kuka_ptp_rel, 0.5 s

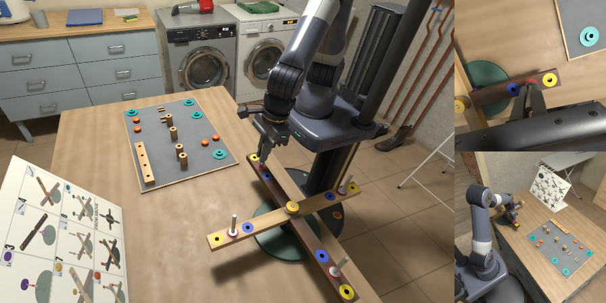R joints -37 29 97 -6 48 38, 417 245 141, 14 1 -99, 5 -100 0, 8. Torso joints 533. Base. Camera 704 704 636, -27 -69 -67, -94 35 2

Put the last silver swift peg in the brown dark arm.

PTP_REL {A1 -0.10, A2 0.92, A3 0.48, A4 -0.16, A5 -1.38, A6 0.32}
GRIP(0.1)
